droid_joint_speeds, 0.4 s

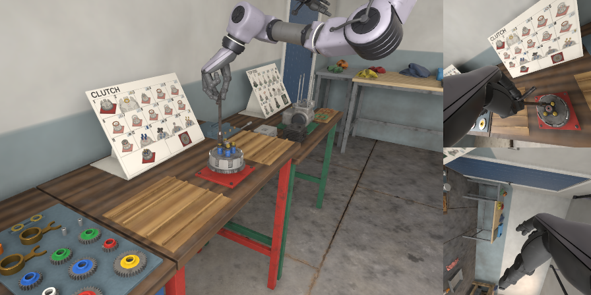R joints 72 -4 16 104 96 -152, 642 -365 507, -59 -67 -45, 68 -71 16, 96, tips 15 -12 123, 26 105 124, 5 106 125, -16 106 122, -40 102 103. L joints -2 27 96 7 -76 45, 430 477 269, -16 -8 -98, -74 -65 17, 0, tips 15 -39 124, 21 -51 125, 5 -54 125, -12 -43 56, -28 -40 51. Torso joints 768. Base. Camera -246 1052 492, 69 -60 -40, -65 -76 2

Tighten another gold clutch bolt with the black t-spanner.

[0.00, 0.00, -0.01, 0.00, 0.00, 0.01, 0.00, 0.000, 0.000, 0.000, 0.000, 0.000, 0.000, 0.000, 0.000, 0.000, 0.000, 0.000, 0.000, 0.000, 0.000, 0.000, 0.27, -0.32, -0.22, -0.51, -0.24, -0.23, 1.00, -0.001, 0.002, 0.001, 0.000, 0.000, 0.000, 0.000, 0.002, -0.003, 0.000, 0.000, 0.000, 0.000, 0.000, 0.000, 0.000, 0.000, 0.000, 0.000]
